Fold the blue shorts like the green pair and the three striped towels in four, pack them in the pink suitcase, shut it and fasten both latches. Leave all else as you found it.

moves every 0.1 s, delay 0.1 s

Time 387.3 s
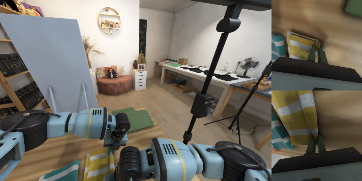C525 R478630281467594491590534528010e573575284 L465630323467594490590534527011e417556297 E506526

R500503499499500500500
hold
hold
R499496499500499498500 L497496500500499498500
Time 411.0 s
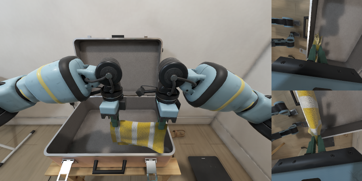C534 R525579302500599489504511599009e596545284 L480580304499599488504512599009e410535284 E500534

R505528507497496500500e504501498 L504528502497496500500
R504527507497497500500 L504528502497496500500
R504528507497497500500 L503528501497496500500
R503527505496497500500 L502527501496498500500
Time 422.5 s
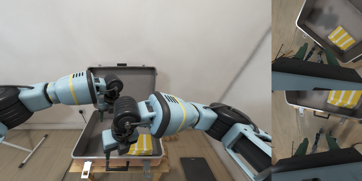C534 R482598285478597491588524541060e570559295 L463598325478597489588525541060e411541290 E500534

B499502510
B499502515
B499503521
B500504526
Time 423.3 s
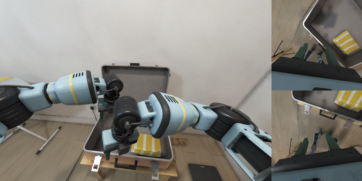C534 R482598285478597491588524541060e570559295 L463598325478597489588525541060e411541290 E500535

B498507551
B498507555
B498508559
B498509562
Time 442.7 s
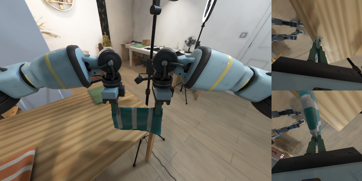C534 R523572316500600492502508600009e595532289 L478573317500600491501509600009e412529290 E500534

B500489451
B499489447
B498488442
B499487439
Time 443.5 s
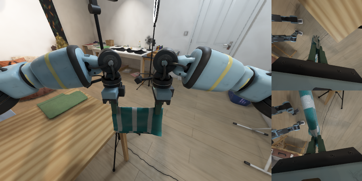C534 R523572316500600492502508600009e597532287 L478573317500600491501509600009e414529291 E500534

B498484425
B498484423
B498484420
B498483419
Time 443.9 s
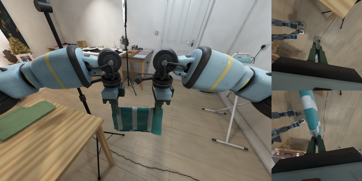C534 R523572316500600492501508600009e593532290 L478573317500600491501509600009e410529288 E500534

B498482417
B498482415
B498482414
B498482413
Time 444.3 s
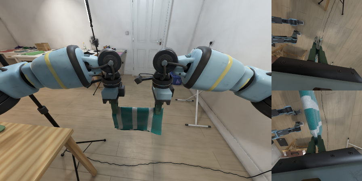C534 R523572316500600492501508600009e597532287 L477573317500600491501509600009e414529291 E500534

B498482412
B498481411
B498481412
B498481411
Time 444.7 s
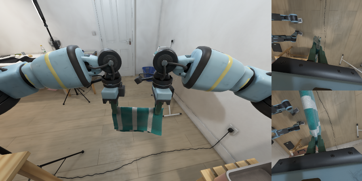C534 R523572316500600492501508600009e593532290 L478573317500600491501509600009e410529288 E500534

B498482412
B498482413
B497482414
B497482414
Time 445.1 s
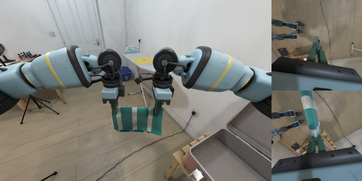C534 R523572316500600492501508600009e593532290 L478573317500600491501509600009e410529288 E500534

B498482415
B499482417
B498483419
B498483420
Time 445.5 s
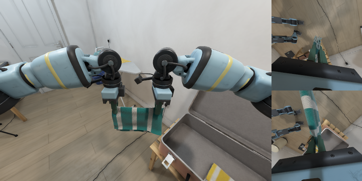C534 R523572316500600492501508600009e593532290 L477573317500600491501509600009e410529288 E500534

B498484421
B498484424
B498484427
B499485430
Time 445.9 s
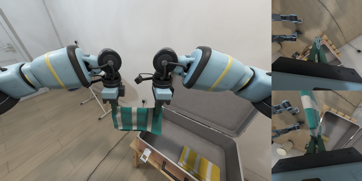C534 R523572316500600492501508600009e596532287 L477573317500600491501509600009e414529291 E500534

B499486433
B499487435
B499487438
B499488442
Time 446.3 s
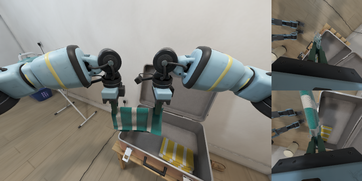C534 R523572316500600492501508600009e593532290 L477573317500600491501509600009e410529288 E500534

B499488445
B499489449
B499490453
B499491458
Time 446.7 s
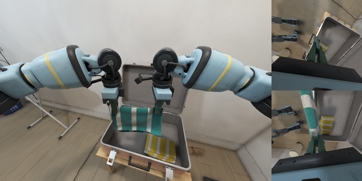C534 R523572316500600492501508600009e593532290 L477573317500600491501509600009e410529288 E500534

B499492461
B500493465
B500494470
B500494474
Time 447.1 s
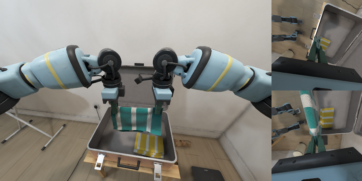C534 R523572316500600492501508600009e593532290 L477573317500600491501509600009e410529288 E500534

B499495478
B500496483
B500497488
B500498492
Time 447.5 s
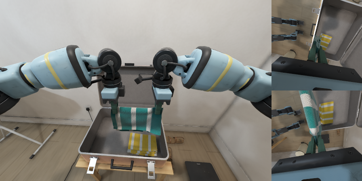C534 R523572316500600492501508600009e593532290 L477573317500600491501509600009e410529288 E500534

hold
hold
hold
hold
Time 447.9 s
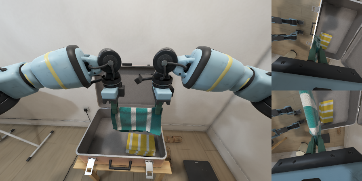C534 R523572316500600492501508600009e593532290 L477573317500600491501509600009e410529288 E500534

hold
R500500500500500500500 L500500500500500500500
hold
hold
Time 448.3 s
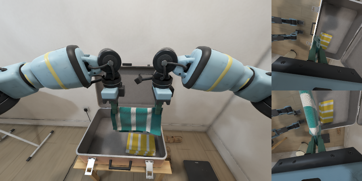C534 R523572316500600492501508600009e593532290 L477573317500600491500509600009e410529288 E500534

hold
hold
hold
hold
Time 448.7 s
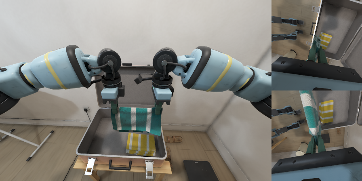C534 R523572316500600492501508600009e593532290 L477573317500600491500509600009e410529288 E500534

hold
R500502500 L500502500
R500507500e500513502 L500507500e500510502
R501514500e500523504 L500514500e500520504
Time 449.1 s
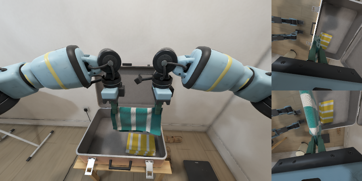C534 R523573316500600492501508600009e593534290 L478573317500600491500509600009e410530289 E500534

R501519500e500529505 L500519500e500526504
R501521501e499531505 L500521500e499528504
R500525500e499532505 L500525500e499529504
R500529500e500533504 L499529500499501500500e498531505
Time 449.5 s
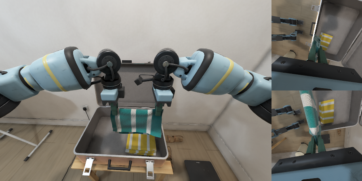C534 R523572314500600492501508600009e593536290 L478573315500600491500509600009e410531288 E500535

R500525500e500528504 L500525500e499527504
R500521500499501500500e500525504 L500521500e499524504
R500521500e500526504 L500521500e499525504
R500522500e500527504 L500522500e499527504
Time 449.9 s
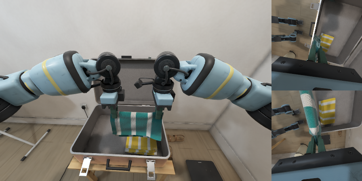C534 R523574311500600491501509600009e593539289 L478575313500599490501510599009e409534287 E500534

R500522500e500527504 L500522500500500500500e499526504
R500523501e500528504 L500523500e499526504
R500521500e500526504 L500521500e499525504
R500520500e500525504 L500520500e499524504
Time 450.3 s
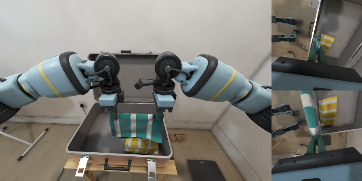C534 R523574309500600491501509600009e593541288 L478575310500600490500510600009e409535286 E500534

R500519500e500524504 L500520500e499524504
R500520500e500524504 L500520500e499523504
R500519500e501523504 L500519500e499522504
R500520500e501524505 L500519500e499524505
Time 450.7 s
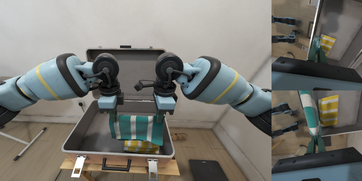C534 R523574306500600491501509600009e593545287 L478575307500599490500510599009e408538285 E500534

R501520500e500526505 L500520500e499526505
R501519500e500526505 L499519500e499525505
R500515500501501500500e499523506 L499515500e499523505
R500510500e498519506 L500510500501501500500e500520505
